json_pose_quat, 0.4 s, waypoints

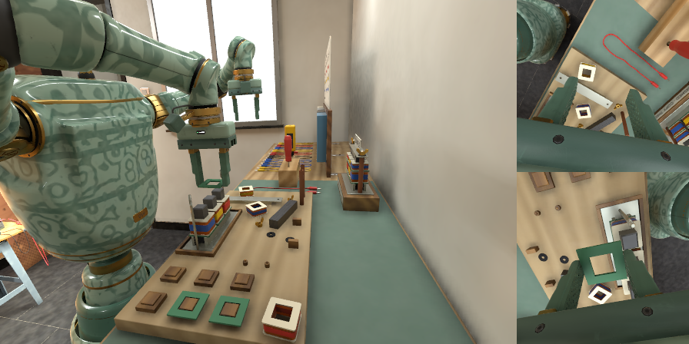R 443 -94 184, 1 0 -100, -100 -1 -1, 49. L 420 291 285, 1 0 -100, 93 37 0, 60. Base. Camera 665 -562 348, -24 93 -29, 97 23 -7
{"right": {"position": [0.443, -0.094, 0.184], "rotation": [0.003, -0.710, 0.704, 0.000], "gripper": 0.049}, "left": {"position": [0.420, 0.291, 0.285], "rotation": [0.003, 0.562, 0.827, 0.001], "gripper": 0.060}, "base": [0.000, 0.000, 0.000]}

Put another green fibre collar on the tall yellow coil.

{"right": {"position": [0.401, -0.039, 0.154], "rotation": [0.002, -0.710, 0.704, 0.003], "gripper": 0.047}, "left": {"position": [0.419, 0.291, 0.286]}}
